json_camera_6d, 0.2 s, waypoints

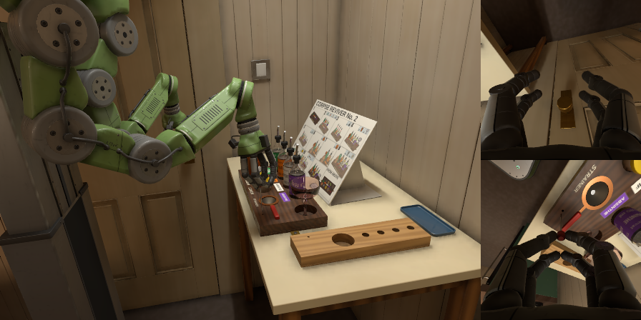R 66 64 873, 27 94 20, 66 -33 67, 10, tips 18 -12 147, 18 14 146, -18 7 144, -18 -9 144. L -242 -62 1252, 9 80 59, -99 4 10, 65, tips 18 40 147, 18 -41 147, -18 -40 147, -18 40 147. Base. Camera 529, -7 -93 -36
{"right": {"position": [0.066, 0.064, 0.873], "rotation": [-0.702, 0.048, 0.711, 0.661, -0.329, 0.675], "gripper": 0.010, "thumb": [0.018, -0.012, 0.147], "index": [0.018, 0.014, 0.146], "middle": [-0.018, 0.007, 0.144], "ring": [-0.018, -0.009, 0.144]}, "left": {"position": [-0.242, -0.062, 1.252], "rotation": [-0.054, 0.595, -0.802, -0.995, 0.040, 0.096], "gripper": 0.065, "thumb": [0.018, 0.040, 0.147], "index": [0.018, -0.041, 0.147], "middle": [-0.018, -0.040, 0.147], "ring": [-0.018, 0.040, 0.147]}, "base": [0.000, 0.000, 0.000]}

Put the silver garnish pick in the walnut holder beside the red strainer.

{"right": {"position": [0.066, 0.065, 0.879], "rotation": [-0.702, 0.047, 0.711, 0.661, -0.329, 0.674], "gripper": 0.000, "thumb": [0.018, -0.008, 0.145], "index": [0.018, 0.008, 0.144], "middle": [-0.018, 0.007, 0.144], "ring": [-0.018, -0.008, 0.144]}, "left": {"position": [-0.242, -0.062, 1.252], "rotation": [-0.061, 0.598, -0.799, -0.994, 0.035, 0.102], "gripper": 0.065, "thumb": [0.018, 0.040, 0.147], "index": [0.018, -0.041, 0.147], "middle": [-0.018, -0.040, 0.146], "ring": [-0.018, 0.040, 0.147]}, "base": [0.000, 0.000, 0.000]}
